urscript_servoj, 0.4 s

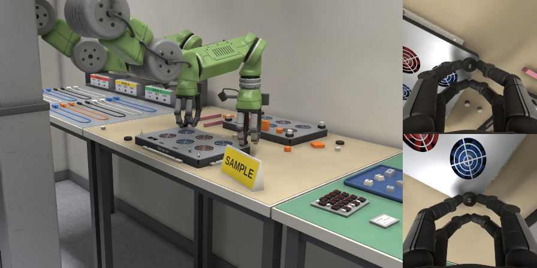R joints 1 -20 62 56 40 -120 8, 476 -211 43, 2 -2 -100, 85 53 1, 19, tips 18 -18 146, 18 17 147, -18 7 143, -18 -5 142. L joints -20 -9 48 62 137 125 2, 477 55 43, 1 -2 -100, 90 43 1, 19, tips 19 17 147, 18 -19 146, -18 -7 143, -18 5 143. Torso joints 758. Base. Camera -424 -1016 382, 64 72 -26, 75 -66 1
servoj([0.0259, -0.3481, 1.0872, 0.9795, 0.7019, -2.1007, 0.1357]) # right
rq_move(216) # right
set_thumb([0.018, -0.018, 0.146]) # right
set_index([0.018, 0.017, 0.147]) # right
set_middle([-0.018, 0.007, 0.143]) # right
set_ring([-0.018, -0.005, 0.142]) # right
servoj([-0.3407, -0.1484, 0.8323, 1.0858, 2.3864, 2.1795, 0.0271]) # left
rq_move(216) # left
set_thumb([0.019, 0.017, 0.147]) # left
set_index([0.018, -0.019, 0.146]) # left
set_middle([-0.018, -0.007, 0.143]) # left
set_ring([-0.018, 0.005, 0.143]) # left
set_torso([0.758])
set_base([0.000, 0.000, 0.0000])

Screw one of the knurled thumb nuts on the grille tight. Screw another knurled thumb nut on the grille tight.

servoj([0.0273, -0.4496, 1.2487, 0.8723, 0.6747, -2.0676, 1.0536]) # right
rq_move(246) # right
set_thumb([0.018, -0.004, 0.140]) # right
set_index([0.017, -0.004, 0.137]) # right
set_middle([-0.018, -0.001, 0.139]) # right
set_ring([-0.018, 0.003, 0.139]) # right
servoj([-0.3480, -0.2426, 0.9708, 1.0148, 2.4032, 2.1686, -0.9034]) # left
rq_move(247) # left
set_thumb([0.019, 0.005, 0.142]) # left
set_index([0.017, -0.003, 0.140]) # left
set_middle([-0.018, -0.003, 0.141]) # left
set_ring([-0.018, 0.002, 0.141]) # left
set_base([0.000, 0.000, -0.0004])
